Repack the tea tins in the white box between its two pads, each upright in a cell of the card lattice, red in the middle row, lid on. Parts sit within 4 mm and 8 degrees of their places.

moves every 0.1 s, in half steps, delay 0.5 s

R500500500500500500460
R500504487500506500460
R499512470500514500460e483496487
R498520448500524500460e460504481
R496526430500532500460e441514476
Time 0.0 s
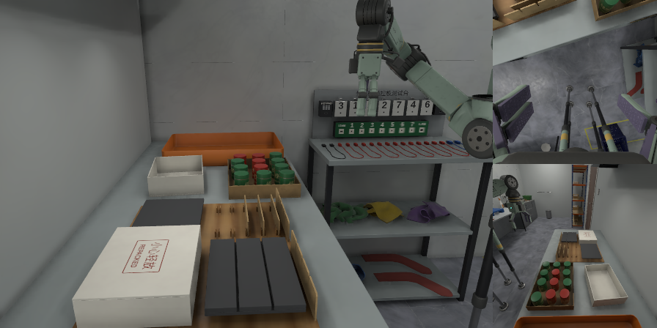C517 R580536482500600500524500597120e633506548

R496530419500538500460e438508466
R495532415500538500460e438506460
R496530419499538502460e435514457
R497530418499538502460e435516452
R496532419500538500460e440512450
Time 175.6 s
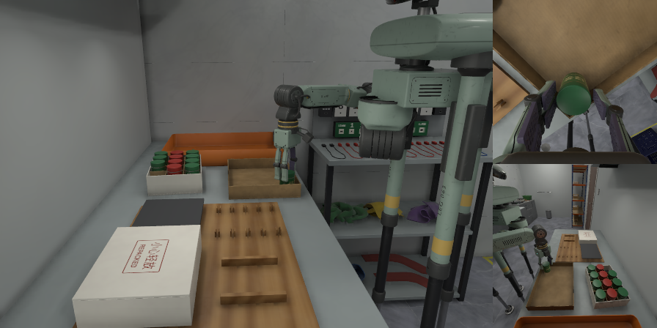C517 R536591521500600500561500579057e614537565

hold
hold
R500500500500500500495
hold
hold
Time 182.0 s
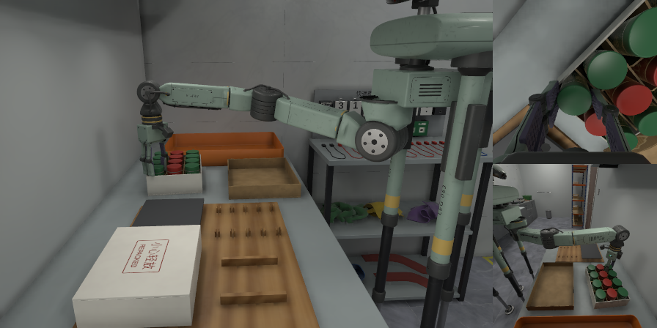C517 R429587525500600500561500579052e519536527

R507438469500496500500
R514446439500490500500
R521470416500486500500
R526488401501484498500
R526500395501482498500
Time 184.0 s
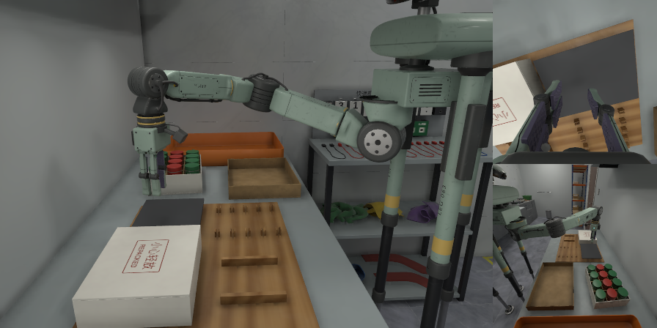C517 R448575450499600500523500597040e514526513

R526500396500484500500
R524500402498484499500
R520500422498488499500
R514500445499492502500
R506500472499496502500
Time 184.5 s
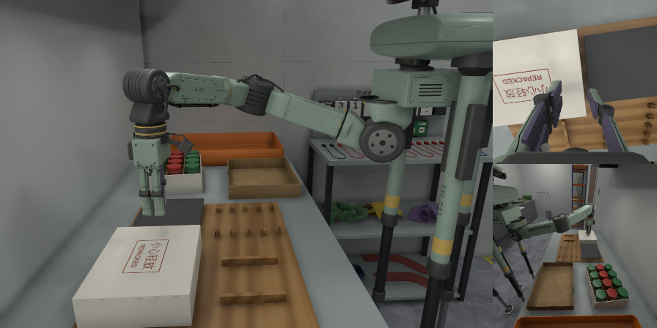C517 R455575423500600500508500600040e508526497

hold
R500500500
hold
hold
B501505500
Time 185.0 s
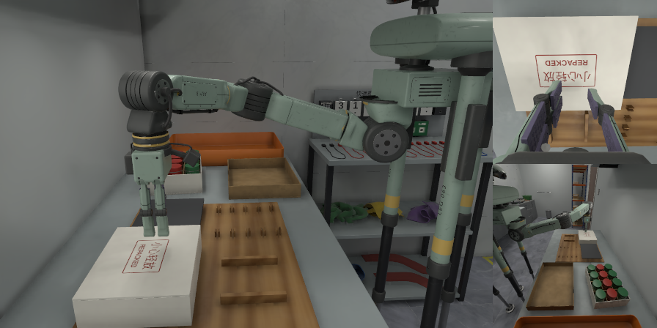C517 R460575402500600500496500600040e506527479

B503514500
B506523500
B508530500
B508534500
B508536500
B508534500
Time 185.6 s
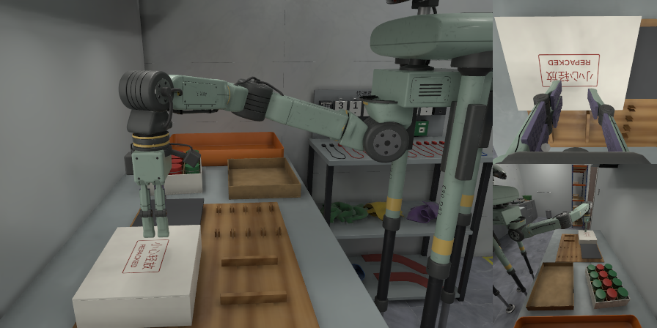C517 R460575402500600500496500600040e506527478

B507528500
B505520500
B503511500
hold
hold
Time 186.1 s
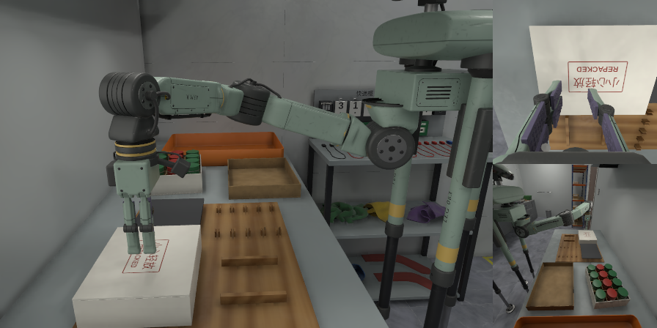C517 R457575386500600500496500600040e503527463

hold
hold
hold
hold
R500502500
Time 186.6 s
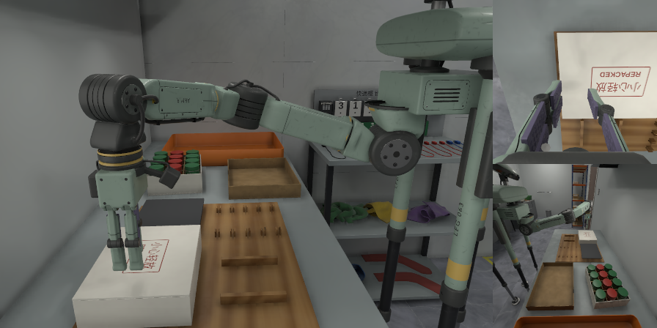C517 R455575376500600500496500600040e501527453

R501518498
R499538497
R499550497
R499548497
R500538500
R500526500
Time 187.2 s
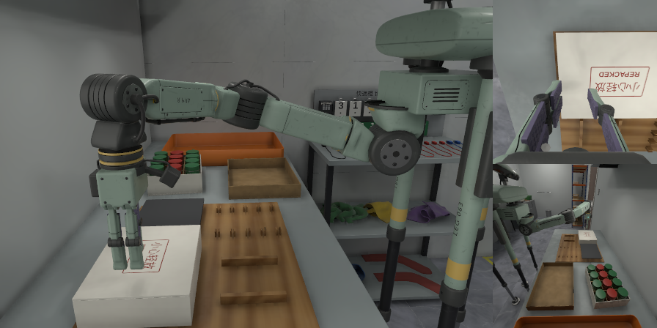C517 R455575377500600500496500600040e501527454

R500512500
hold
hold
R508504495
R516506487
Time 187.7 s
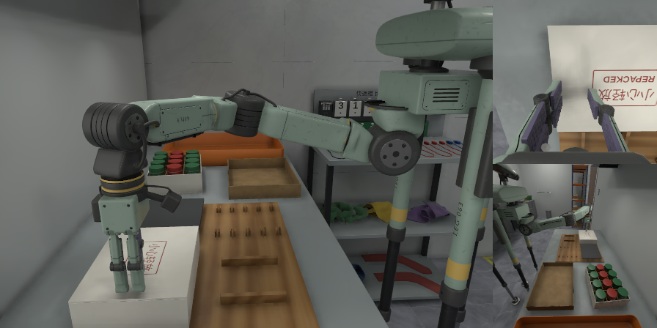C517 R455586376500600500496500600040e500532454

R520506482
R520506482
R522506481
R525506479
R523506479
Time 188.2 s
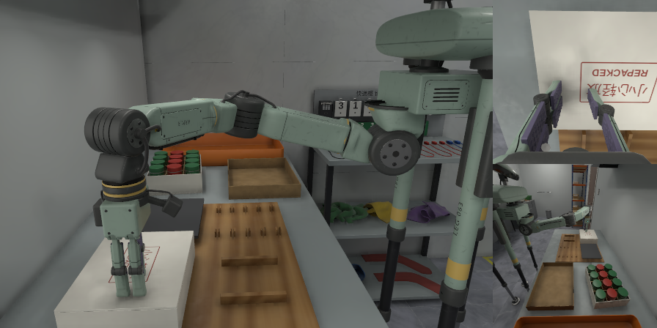C517 R455587376500600500496500600040e500532455

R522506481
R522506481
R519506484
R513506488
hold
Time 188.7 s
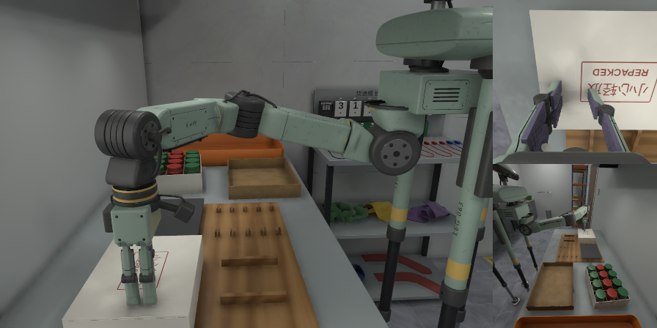C517 R461587371500600500496500600040e500532453

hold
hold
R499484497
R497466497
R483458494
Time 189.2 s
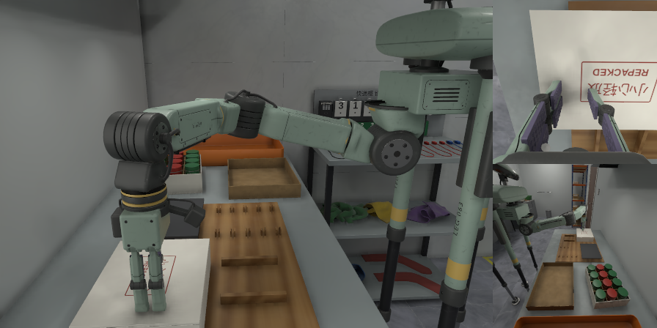C517 R465587367500600500496500600040e500532451

R473470492500502500500
R477486494
R491496497
hold
hold
R500510489
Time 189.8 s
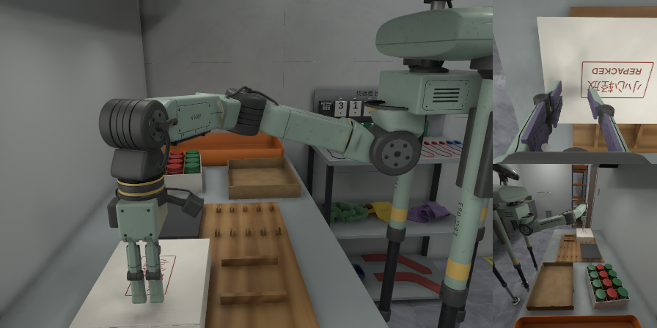C517 R464581366500600500496500600040e500530449

R499520478
R501528475
R501530481
R502526490
R501520498
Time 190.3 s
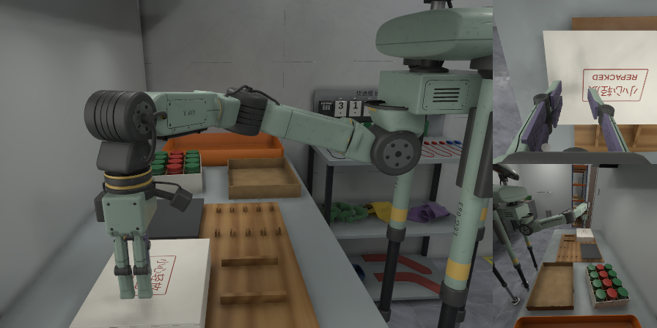C517 R461580365500600500497500600040e501529446

R500510500
hold
hold
R504504508
R510506514500498500500
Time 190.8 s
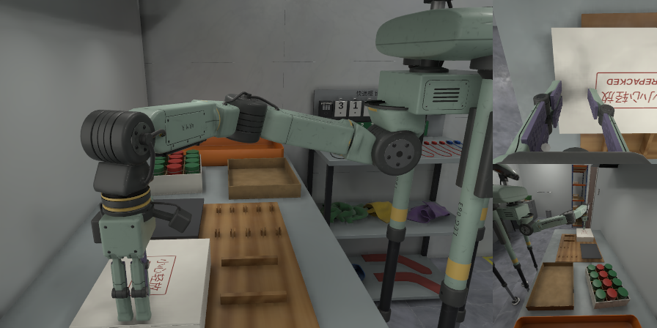C517 R461586361500600500497500600040e500532442

R516506521
R515506523
R514506525
R513506522
R510506514
hold
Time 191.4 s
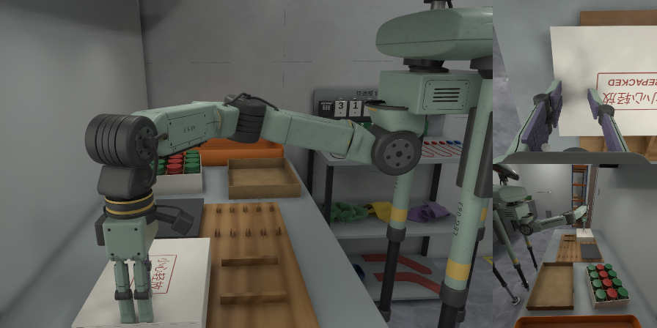C517 R462587362500600500497500600040e500533444

hold
R501508496509498499500
R501508492517498500500
R500510487523500500500
R501510485525500501500
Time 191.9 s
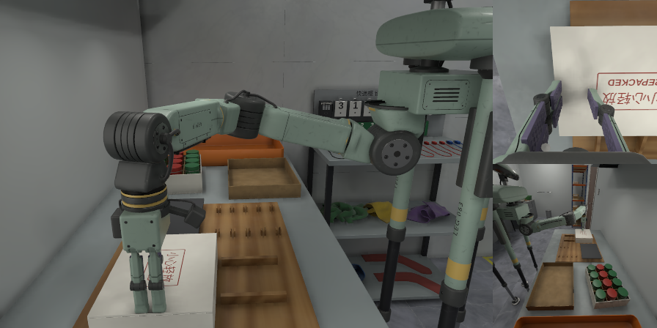C517 R466587367500600499496501600040e500532451

R501510485525500501500
R501510485525500501500
R500512487525500501500
R500512487525500501500
R500512487525500501500
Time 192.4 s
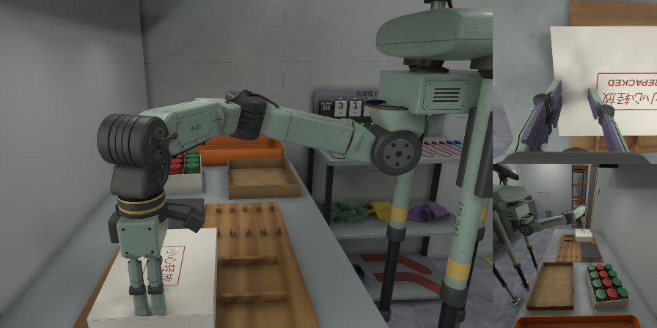C517 R466587366500600506496494600040e501531443

R502512488523500500500e526506431
R511510493516500502500e517496459
R521510501e504490495
R524508505e497490514
R524508505
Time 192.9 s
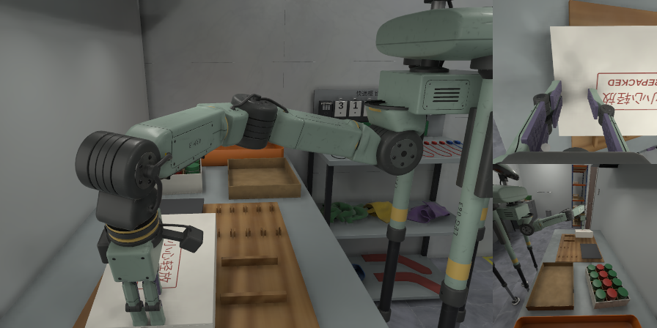C517 R466587361499595530496470595040e505531424

R526508503
R522508504501500498500
R513508511491500497500
R504506517480500497500
R499502521475500497500
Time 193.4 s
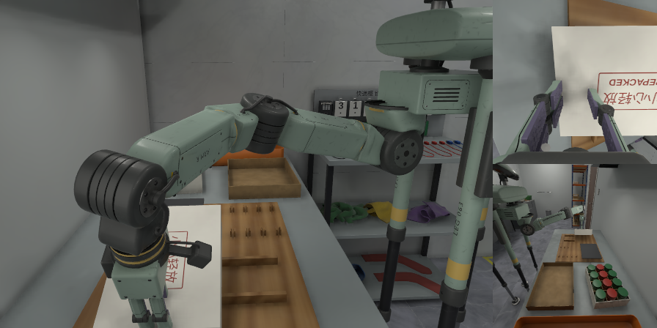C517 R469588359498592540497460592040e508530417

R497502520476500495500
R496498518479500492500
R494496517480500490500
R494496517478502490500
R493494519478502490500
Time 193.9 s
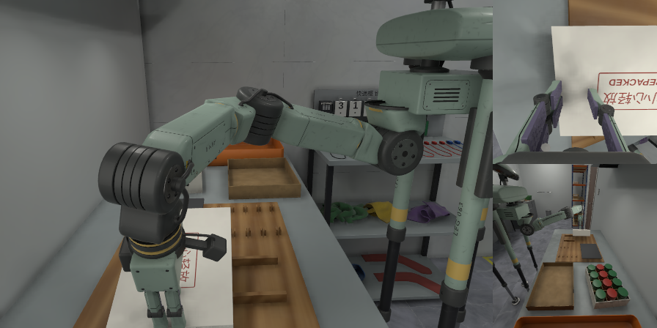C517 R474587361498594533497467594040e506527425

R494494517480500490500
R495494513483500494500
R497498507491500497500
R499500502496500499500
hold
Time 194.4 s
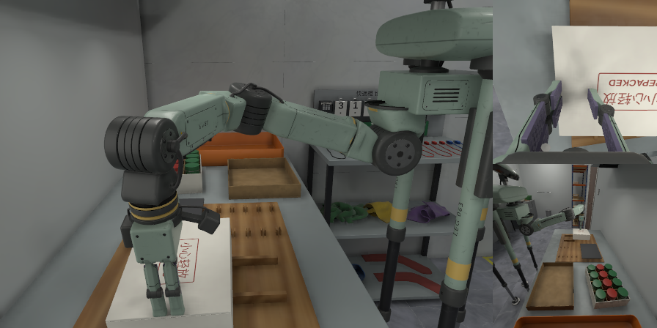C517 R472585365504599513496488599040e502527441

hold
R500486500
R500468500501500503500
R500446500501500509500
R500432500500500513500
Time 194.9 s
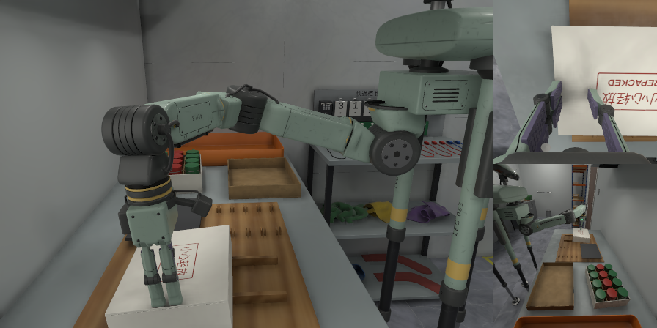C517 R471584367510600501496500600040e501529450

R499440502500500513500
R497456501500500511500
R498480499
hold
hold
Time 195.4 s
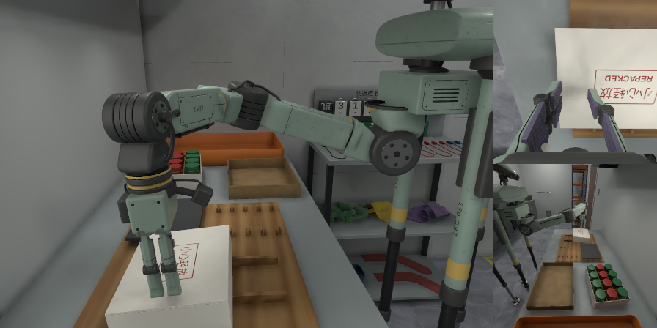C517 R471580367508600500496500600040e502525450

hold
hold
B499500500
B492500500
B479499500
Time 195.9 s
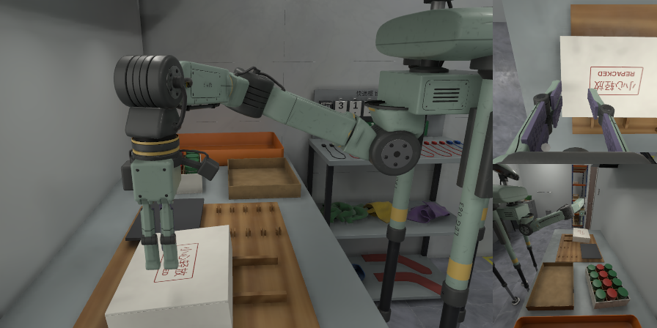C517 R471568367500600500496500600040e504519451

B464499499
B451499499
B443500499
B438500499
B439500498
B444499498
B453499499
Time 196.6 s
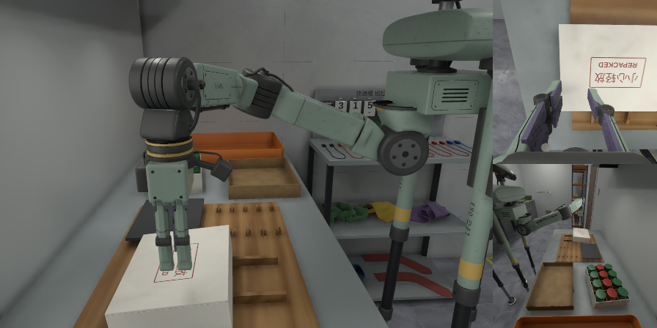C517 R478569368500600500496500600040e511520451

B465500500
B479500500
hold
hold
hold
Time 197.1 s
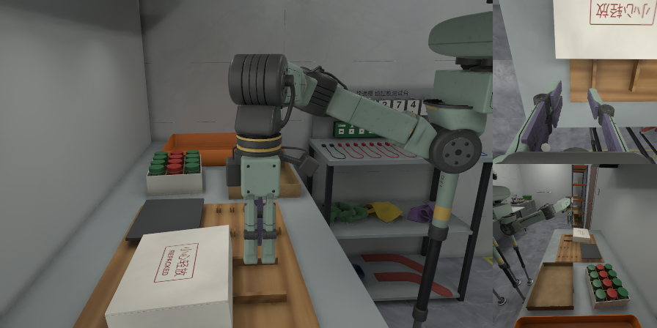C517 R509568371500600500496500600040e542519454

hold
hold
hold
hold
hold
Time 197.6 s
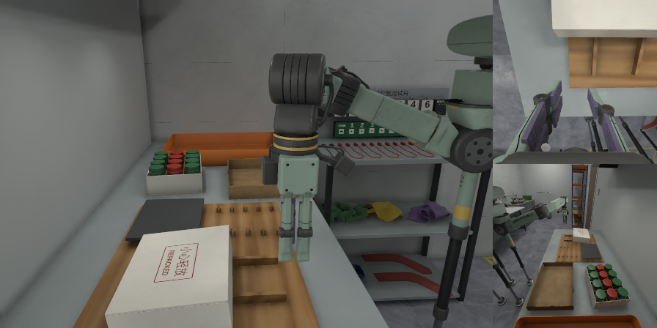C517 R519568371500600500496500600040e552519454

R501502498498502499500
R501506496494506498500
R500510494491510497500e501500515
R502512490485516494500e501498522
R502514488479522492500e500500530
R503518486476526491500e501504539
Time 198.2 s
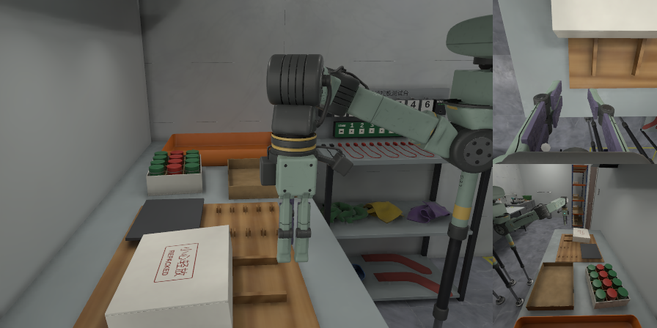C517 R519569371500600500497500600040e552519454

R504518482473532488500e501506543
R505516481468538484500e503506550
R505512481463546478500e504506557
R503506482460550475500e507508562
R500498483458556469500e511508568
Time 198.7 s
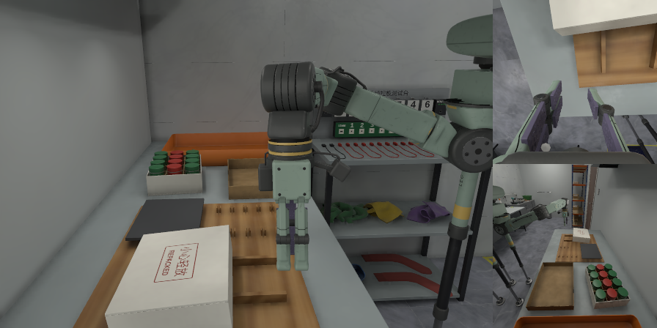C517 R519571369503599490508510599040e552520458

R496492488456562464500e515506569
R488486491454566457500e518510573
R479478499453570455500e521510574
R468472512450574450500e526512578
R456466526448578444500e531514582
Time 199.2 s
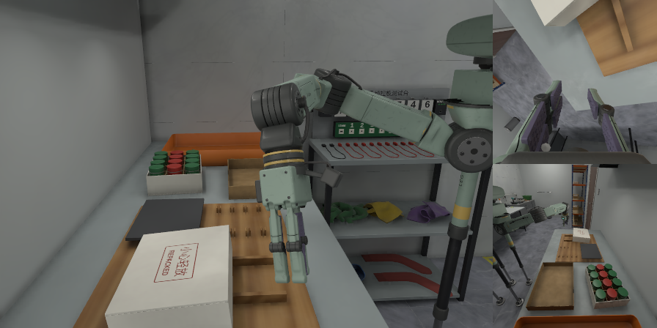C517 R520575364510589455551534579040e553521471

R447466540448578440500e535514579
R439468556446578439500e539510574
R432474575446580439500e543510574
R428480595443580440500
R429490610443578442500
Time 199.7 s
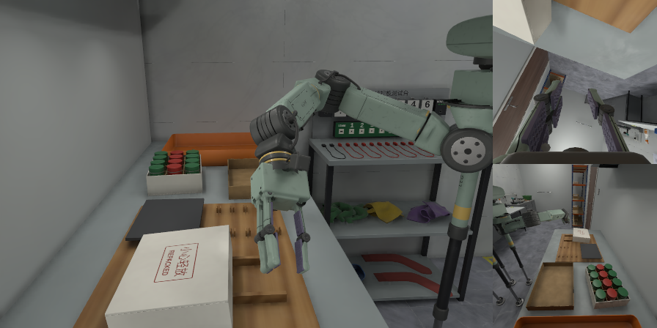C517 R516570363502563422593527524040e558523490

R432500626444578445500
R439510640445576447500
R452520646447574453500e551510551
R465528651448572457500e553506547
R479532648452568463500e549504540
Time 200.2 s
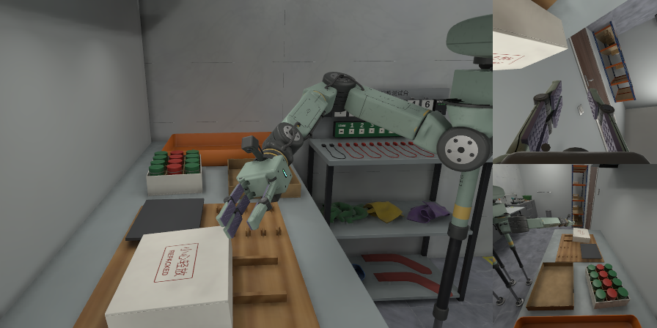C517 R498562382460527412579461452040e568525509

R491538644456566469500e546506536
R504538632462560475500e541504528
R513538620467554479500e538502525
R517536609471548481500e535502521
R520532591478540485500e527502514
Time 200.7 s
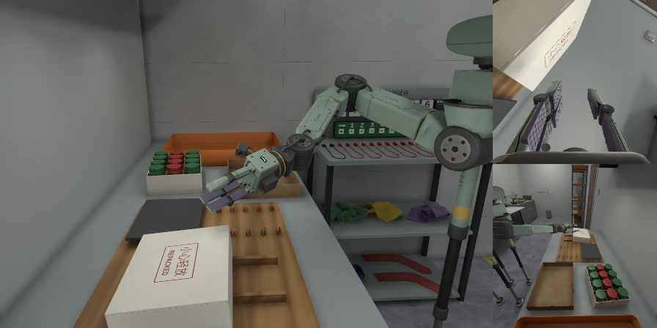C517 R485567420419518444513413452040e582528524

R520526572483534489500e521500512
R518518554488526493500e516500508
R513512535491518495500e511498506
R506508519e506500502
Re500498500
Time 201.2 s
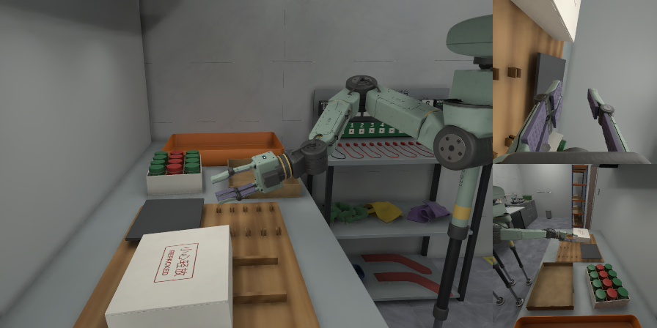C517 R488577452405525482477404486040e594529532

R500500500500500500500
hold
R500500500
R498506499
R490520498
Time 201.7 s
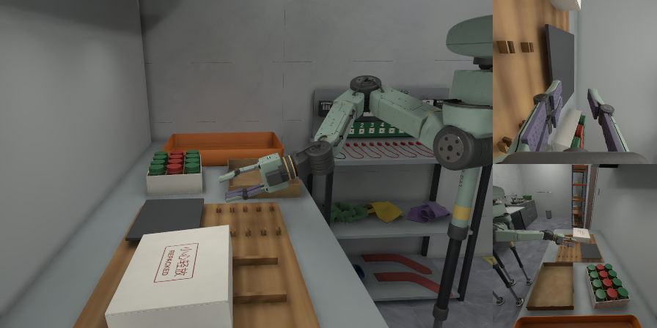C517 R491581463405529496471404499040e598530535

R479538499
R468558499e468550494
R465566498e465556491
R463554497e466548487
R463536497e471532487
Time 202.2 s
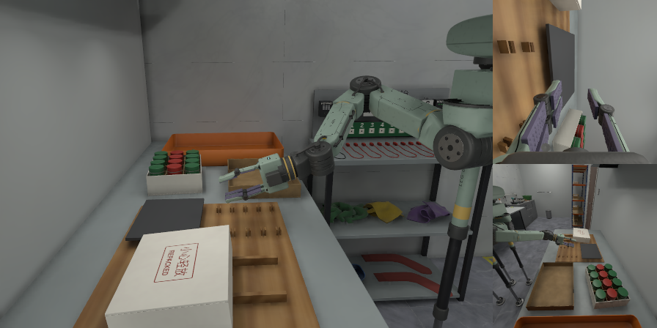C517 R491581463405529496471404499040e598530535

R464518499e475516486
R464508499e479508488
R468502499500500500500e483504489
R473500498e483502487
R473500498
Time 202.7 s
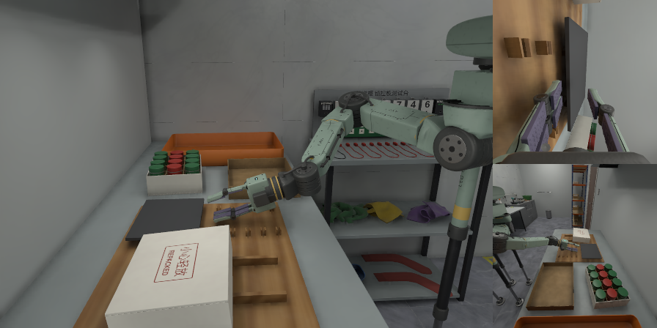C517 R482595463404529496471404499040e590542533

R477496498500500500460
R489486500
R498478499
R500476500
R500478500
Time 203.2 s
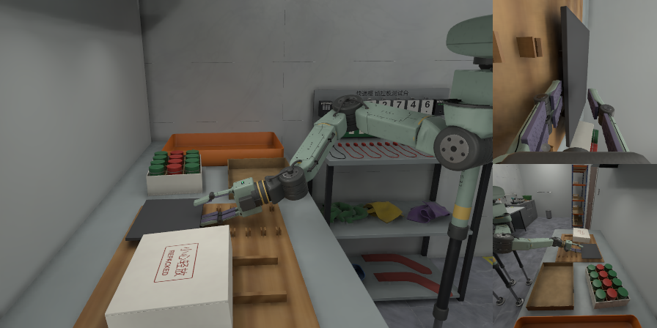C517 R474597462404529496471404499040e585544530

R502480501
R502482501
R500490500
hold
hold
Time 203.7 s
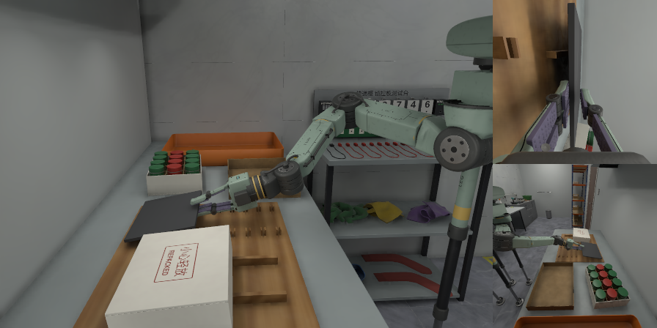C517 R471593462404529496471404499016e584542529

hold
R500476500
R500452504e510456497
R499436525499500502500e528446506
R498436552500498506500e546460519
R495458581499498508500
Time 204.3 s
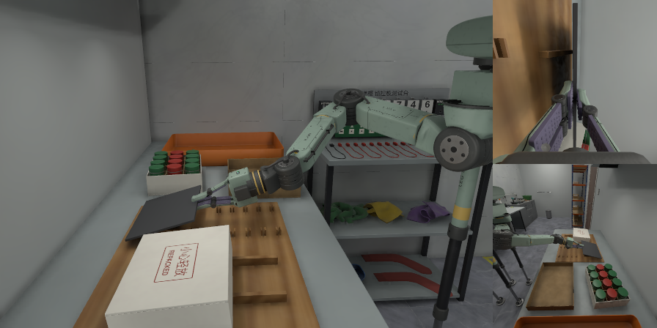C517 R471590462404529496471404499005e584539529

R492480602498496510500
R492498608498496510500
R494502609500496511500
R496500609500498511500e558552532
R494498609500498513500e552554526
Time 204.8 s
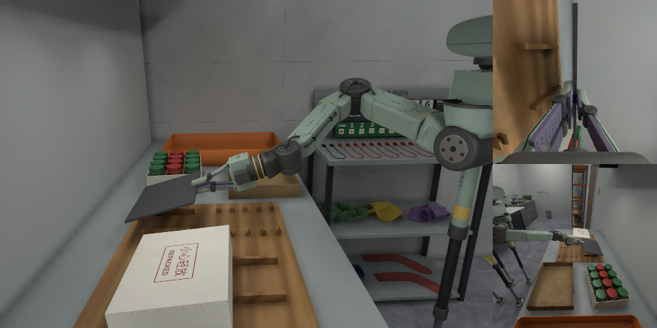C517 R471580465404528496472404499005e590530530

R494498609500498513500e547564522
R493502611498496510500
R494500609498496510500
R494500609498498510500
R494498609500498513500
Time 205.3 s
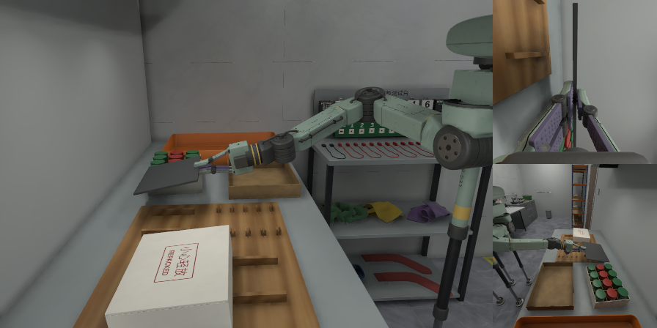C517 R469576494402519493481402499005e606540540

R494498609500498513500
R494500607498498510500
R495502600498498510500
R496512575
R498522546500500504500
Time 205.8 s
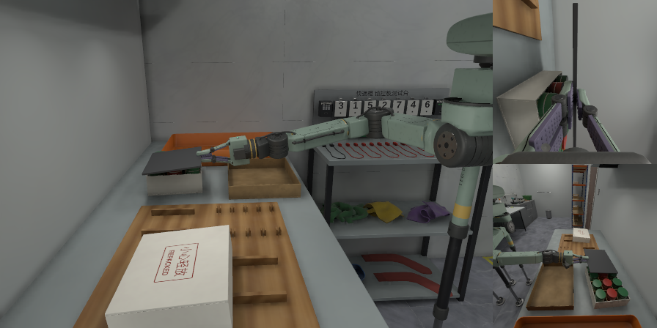C517 R467576523401510490490400499005e616557544

R497514518
R500504506
hold
hold
hold
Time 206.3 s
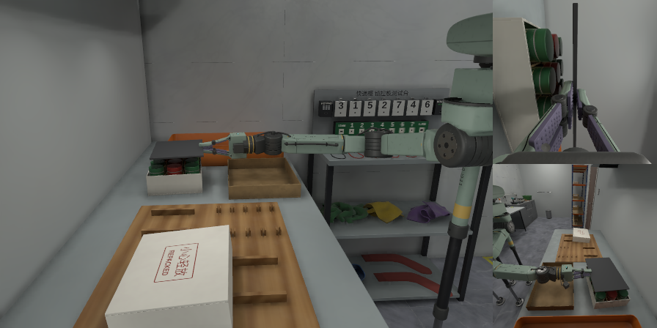C517 R466577549401501487499400500005e616574541

hold
hold
R498498499
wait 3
R500510500
R498520499
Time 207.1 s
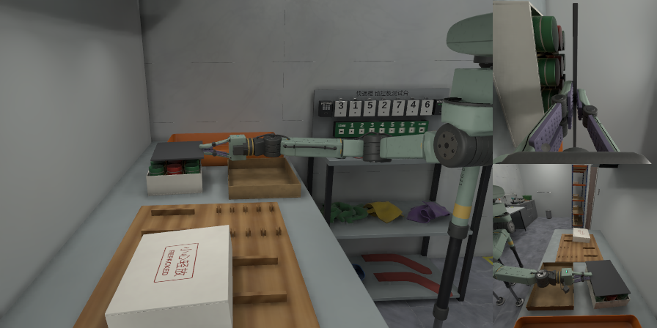C517 R466579551401500487500400500005e615577540

R498524499
R500522500
R500518500
R500516500
hold
hold
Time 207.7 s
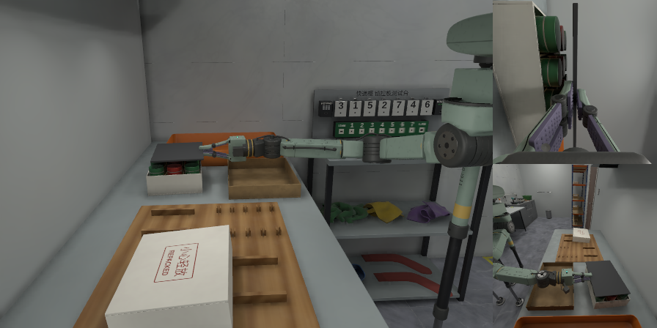C517 R465580551401500487500400500005e614578540

hold
R500500500500500500510
hold
hold
hold
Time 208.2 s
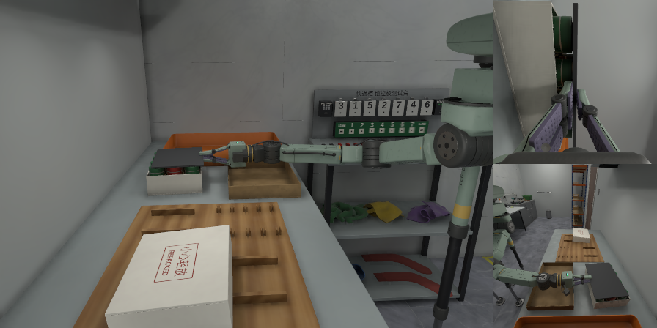C517 R465585551401500487500400500005e614582539

hold
hold
R504500500
R513500500
R520500503
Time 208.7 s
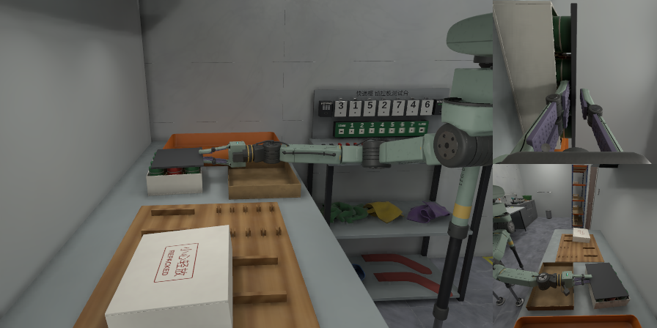C517 R465585551401500488500400500016e614582539

R524500505
R520498503
R510492502
R503486499
R499482497
R496486500
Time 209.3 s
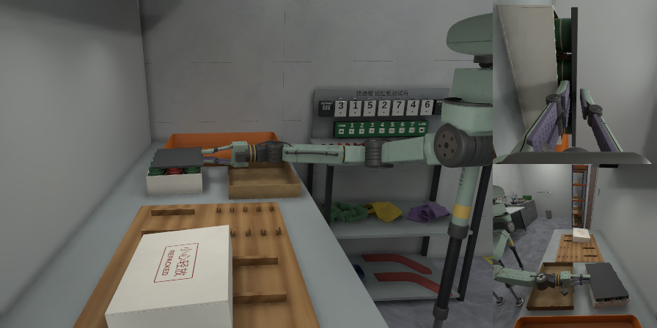C517 R468585552401500488500400500016e616582539

R491494501
R485500499
R484500496
R485500499
R487500500
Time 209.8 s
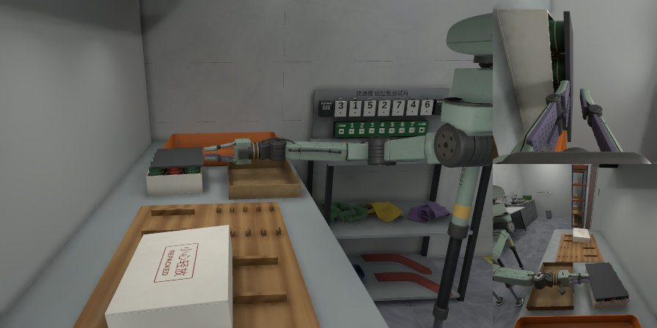C517 R470582552401500488500400500016e619580540

R492500499
hold
R499500502
hold
hold
